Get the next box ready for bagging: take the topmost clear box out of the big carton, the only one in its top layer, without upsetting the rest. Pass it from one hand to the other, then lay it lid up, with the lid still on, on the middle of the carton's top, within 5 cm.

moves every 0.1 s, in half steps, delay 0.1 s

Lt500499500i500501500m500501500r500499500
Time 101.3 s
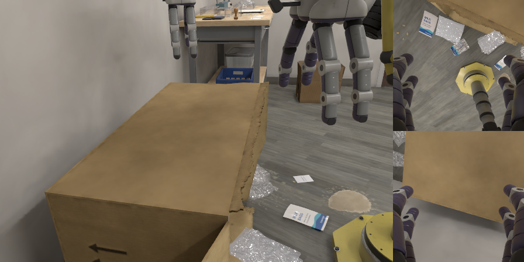C525 R486552558500600500510500401202t529383735i529616735m471616735r471384735e575487633 L563554414500600500489500599202t529617735i529383735m471383735r471617735e642487328

L506510491504500499500t500488500i500512500m500512500r500488500
L514524474514498500500
L522544454526496500500t500489500i500511500m500511500r500489500
L530558440534496501500t500494500i500510500m500511500r500489500
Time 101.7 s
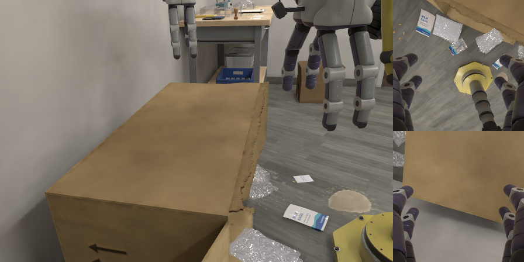C525 R486552559500600500510500401202t529383735i529616735m471616735r471384735e575487633 L564557411500600506488494599185t529606735i529395735m471395735r471605735e644490324

L532570436538496504500t500495500i500510500m500510500r500489500
L532574436540496507500t500495500i500504500m500504500r500496500e609600392
L528576441540496510500t500493500i500504500m500503500r500497500e618596403
L525576447538494513500t500500501i500505501m500506501r500494501
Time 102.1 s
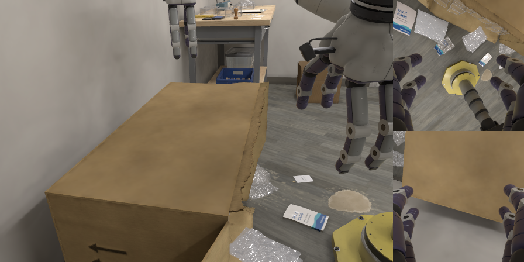C525 R486552558500600500510500401202t529383735i529616735m471616735r471384735e575487634 L570571400496595532487468594169t529598735i529404735m471404735r471596735e661508303

L519578456535494517500t500493502i500520502m500520502r500480502
L518582462534494523500t500501500i500501500m500501500r500498500
L512578471531494525500t500489500i500512501m500511501r500489501
L506576480529492529500t500500498i500490498m500490498r500510498
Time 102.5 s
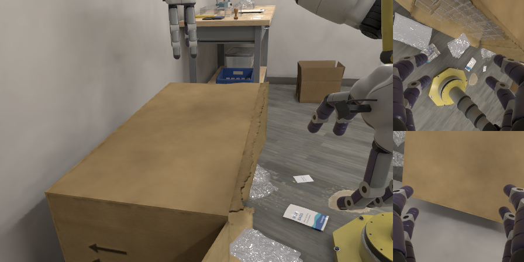C525 R486552558500600500510500401202t529383735i529616735m471616735r471384735e575487634 L574587392482583553490445583155t529594736i529414736m471414736r471586736e686527288

L498578487525492531500e607560473
L494576492524490532500e593550482
L490574499520490534500
L487572506517490537500t500501500r500502500
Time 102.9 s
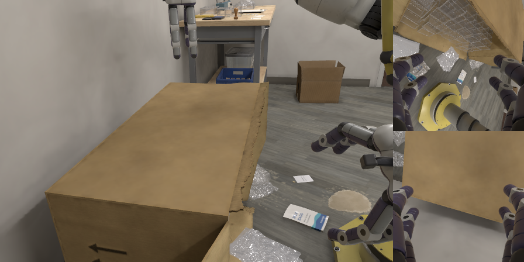C525 R486552558500600500510500401202t529383735i529616735m471616735r471384735e575487633 L572602391463567565500430572161t529593734i529407735m471407735r471593734e706540282

L483572514514490539500
L476570518511488538500
L472570526508488538500
L468570531506486539500e496556508
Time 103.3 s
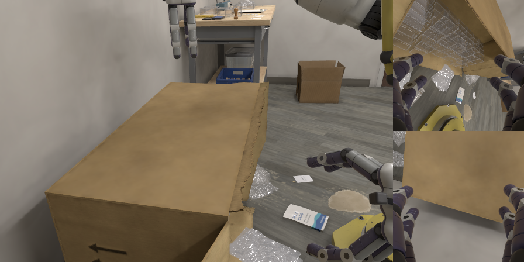C525 R486552558500600500510500401202t529383735i529616735m471616735r471384735e575487633 L566617395442546567517426565162t529594734i529406734m471407734r471594735e715553282

L462570537502486539500e476556511
L457572540499486539500
L450570547496486538500
L446572552491484537500
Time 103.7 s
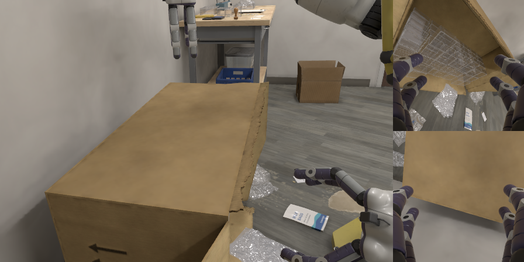C525 R486552558500600500510500401202t529383735i529616735m471616735r471384735e575487633 L556630403427528562531433567162t529594734i529406734m471407734r471594735e708569286

L440568559484484534500
L433570558477484530500
L431568560471484521500
L429562563467484515500
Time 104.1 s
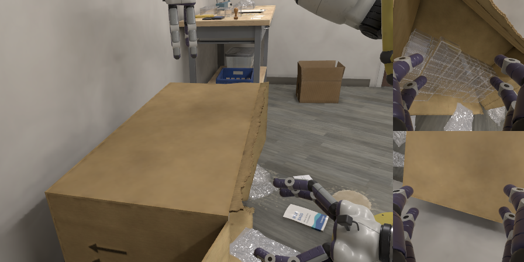C525 R486552558500600500510500401202t529383735i529616735m471616735r471384735e575487633 L542644415416518551537451579162t529594734i529406734m471407734r471594735e684576294

L433552558464486507500
L438546555461486499500
L444538546461488492500
L451532542461488485500
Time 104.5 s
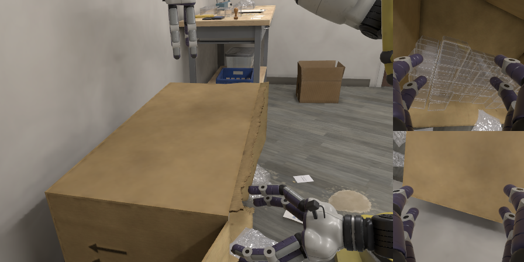C525 R486552558500600500510500401202t529383735i529616735m471616735r471384735e575487633 L531653424411524539532471590162t529594734i529406734m471406734r471594735e665576303

L457528536462490482500
L460524531462490479500
L468518524470490479500
L476510518475492480500
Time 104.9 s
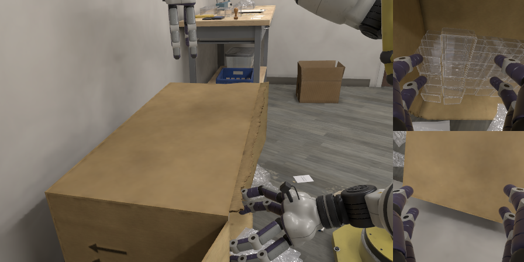C525 R486552558500600500510500401202t529383735i529616735m471616735r471384735e575487633 L522659430412541525524493597162t529594734i529406734m471406734r471594735e641564317

L487506509484496487500
L493502504492498491500
hold
hold
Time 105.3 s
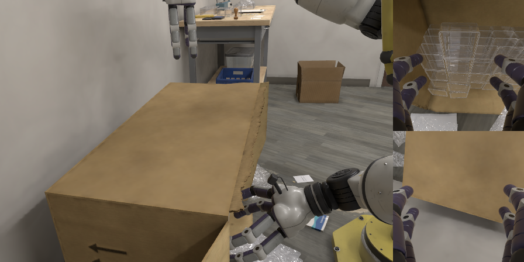C525 R486552558500600500510500401202t529383735i529616735m471616735r471384735e575487633 L520661431415550518521500598162t529594734i529406734m471406734r471594735e630554327

hold
hold
L482500505t500494500i500505500m500505500r500495500
L459500508
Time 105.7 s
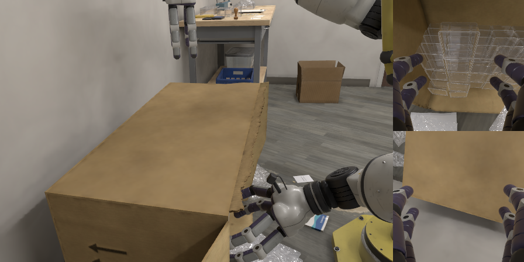C525 R486552558500600500510500401202t529383735i529616735m471616735r471384735e575487633 L519661432415550518521500598161t529593734i529407734m471407734r471593735e630553327

L434500512500498500500i500505500m500505500r500495500
L421498514t500498500i500506500m500505500r500495500
L414498518r500495500
L410498516500498500500t500498500i500503500
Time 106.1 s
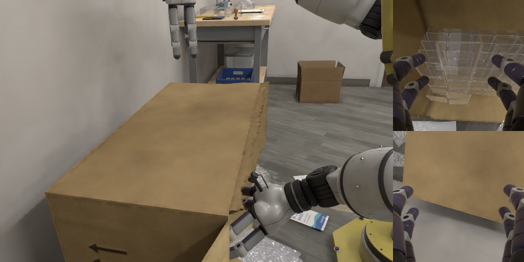C525 R486552558500600500510500401202t529383735i529616735m471616735r471384735e575487633 L503661435415550517520500598148t529588734i529414734m471414734r471587734e623553336

L419498515t500497500
L431498512i500506501m500506501r500495501
L449498510i500501500m500501500r500499500
L464500507
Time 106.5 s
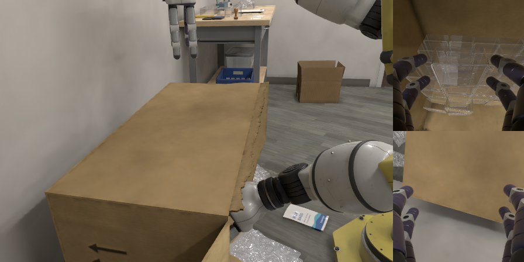C525 R486552558500600500510500401202t529383735i529616735m471616735r471384735e575487633 L489661438415550517520500598142t529585734i529418735m471417735r471583735e617553345

L481498503i500497500r500502500
hold
Li500499500r500501500
hold
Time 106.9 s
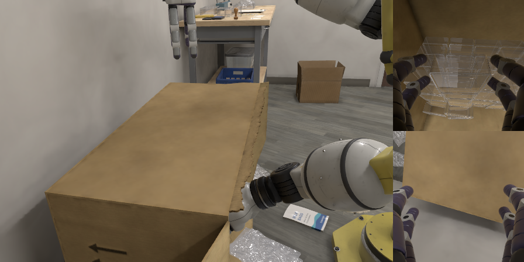C525 R486552558500600500510500401202t529383735i529616735m471616735r471384735e575487633 L486661438415550517519500598145t529585734i529415735m471416734r471585735e616552347

Lt500493500i500505500m500506500r500495500
Lt500487500i500512500m500512500r500489500
Li500512500m500513500r500488500
Lt500493500i500512500m500512500r500488500
Lt500497500i500512500m500511500r500488500
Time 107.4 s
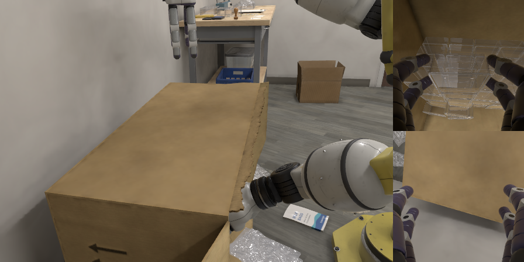C525 R486552558500600500510500401202t529383735i529616735m471616735r471384735e575487633 L486661438415550517519500598122t529573734i529426735m471427734r471574735e616553346

Lt500506500i500503500m500504500r500497500
Lt500499501i500510500m500511500r500489500
Lt500492500i500518499m500519499r500480499
Lt500488500i500522498m500523498r500476498
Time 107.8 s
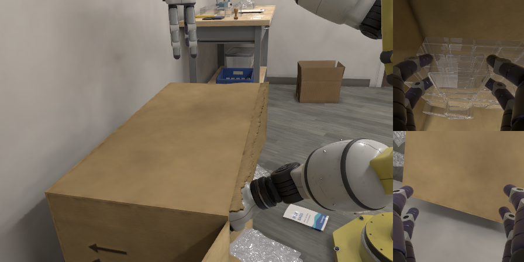C525 R486552558500600500510500401202t529383735i529616735m471616735r471384735e575487633 L486661438415550517519500598119t529575735i529430735m471430735r471573735e616553346

L500492500
L500484500e495474503
L500484500r500475498e495474503
Le494484506
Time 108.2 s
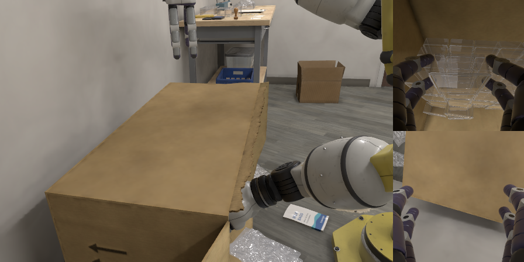C525 R486552558500600500510500401202t529383735i529616735m471616735r471384735e575487633 L486658438415550517520500598116t529574735i529432735m471431734r471573735e616550347

hold
hold
hold
hold
Lt500495500i500510500m500511500r500488500
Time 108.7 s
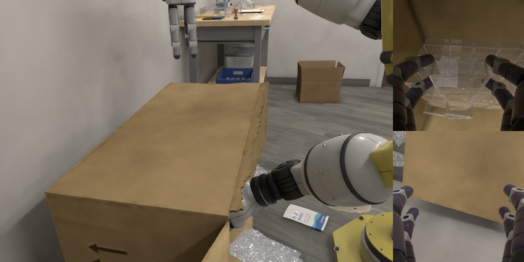C525 R486552558500600500510500401202t529383735i529616735m471616735r471384735e575487633 L486659438415550517519500598116t529574735i529432735m471431734r471573735e616549347

L500502500t500501500i500500501m500500501r500500501
L502508499500502500500t500502500i500498500m500498500r500502500
L503514498t500504500i500496500m500496500r500504500
L503514498t500506500i500490500m500491500r500506500
Lt500504500i500490500r500505500
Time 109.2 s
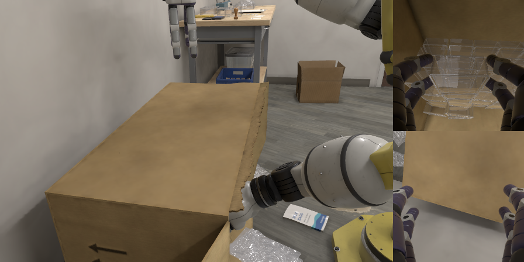C525 R486552558500600500510500401202t529383735i529616735m471616735r471384735e575487633 L486660438415550517520500598122t529576735i529429735m471429735r471576735e616550347

Lt500501500i500494500r500502500
hold
Lt500491500i500505500m500505500r500495500
Lt500485500i500511500m500511500r500489500
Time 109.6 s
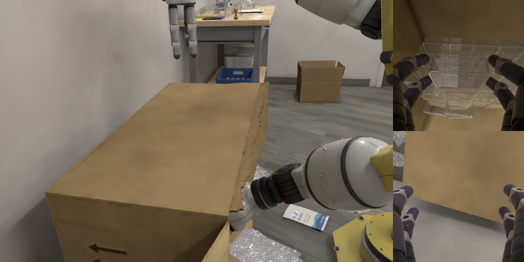C525 R486552558500600500510500401202t529383735i529616735m471616735r471384735e575487633 L487661438415550517520500598131t529578735i529421735m471422735r471579735e616550347

Lt500487500i500511500r500489500
Lt500494500i500511500m500502500r500489500
Lt500503500i500504500m500504500r500498500
Lt500497499i500513499m500514499r500490499
Lt500490499i500521498m500523498r500481498
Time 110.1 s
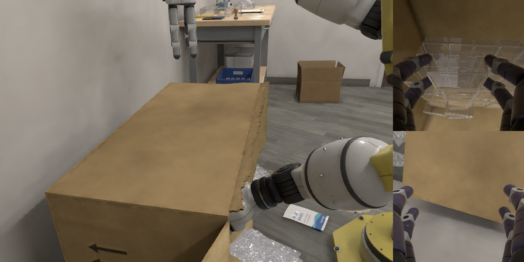C525 R486552558500600500510500401202t529383735i529616735m471616735r471384735e575487633 L487661438415550517520500598119t529572735i529427735m471427735r471571735e616550347

Lt500487499i500521498r500479498
Lr500478498
hold
L500498500
L500490500
L500482500
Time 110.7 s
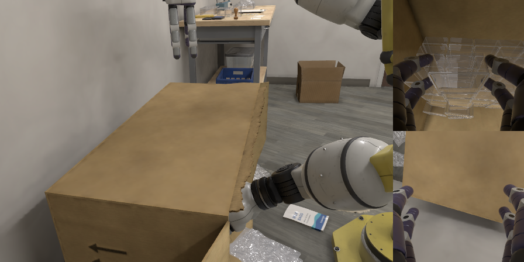C525 R486552558500600500510500401202t529383735i529616735m471616735r471384735e575487633 L487661438415550517520500598116t529572735i529430734m471430734r471571735e616550347

L500484500
hold
hold
hold
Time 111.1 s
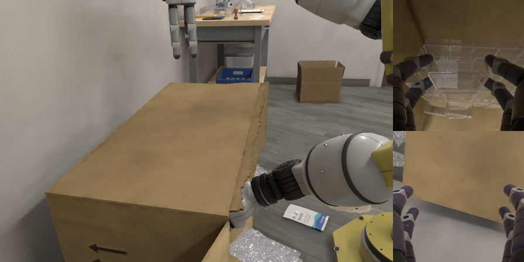C525 R486552558500600500510500401202t529383735i529616735m471616735r471384735e575487633 L487658438415550517520500598116t529572735i529430734m471430734r471571735e616548346

R508502497494504499500t500506500i500494500m500494500r500506500 L523498495
R517506493488508496500t500512500i500488500m500488500r500512500 L548498490
R528508491481512493500t500511500i500489500m500489500r500511500 L578498484
R531510489475514490500t500509499i500491499m500491499r500509499 L595498480502500499500
